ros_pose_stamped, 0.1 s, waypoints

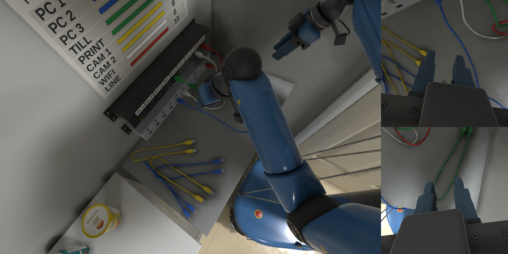R 384 -258 1016, 46 15 -87, 31 -95 0, 28. L 492 28 993, 43 2 -90, -49 -84 -25, 28. Base. Camera 308 269 1464, 34 -29 -90, -81 -57 -13
right_pose: {position: {x: 0.3838, y: -0.2578, z: 1.0160}, orientation: {x: -0.956, y: -0.151, z: -0.248, w: 0.037}}
right_gripper: {position: 0.0282}
left_pose: {position: {x: 0.4925, y: 0.0277, z: 0.9933}, orientation: {x: -0.936, y: 0.275, z: -0.208, w: 0.071}}
left_gripper: {position: 0.0279}
base: {forward: 0.0000, left: 0.0000, turn_left: 0.000}

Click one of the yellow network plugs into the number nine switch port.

right_pose: {position: {x: 0.3838, y: -0.2577, z: 1.0159}, orientation: {x: -0.957, y: -0.148, z: -0.247, w: 0.041}}
left_pose: {position: {x: 0.5026, y: 0.0597, z: 0.9671}, orientation: {x: -0.890, y: 0.443, z: -0.105, w: 0.034}}
base: {forward: -0.0003, left: 0.0000, turn_left: 0.000}
